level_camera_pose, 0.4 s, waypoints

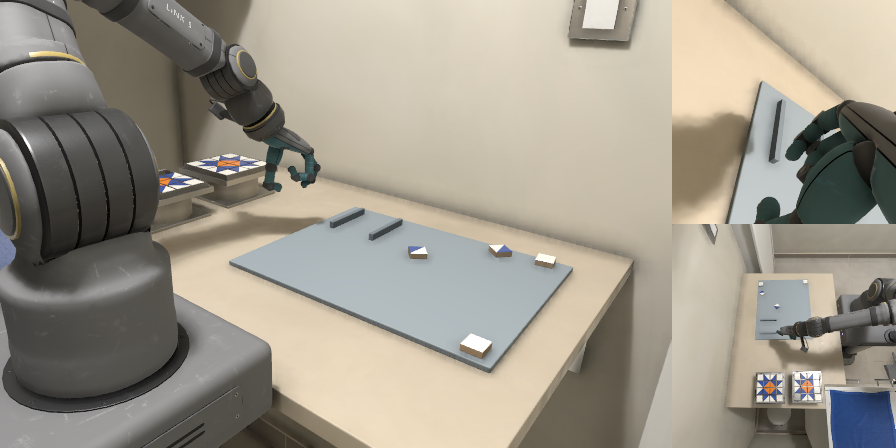R -63 267 828, 0 100 0, 85 0 53, 22, tips 13 15 91, 14 63 92, 5 36 62. Base. Camera 346, 1 36 93, 100 -3 0
R484567457500600500585500553022t500500500i500500500m500500500 B500500500

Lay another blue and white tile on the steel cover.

R525569449500600500593500536021m500500499
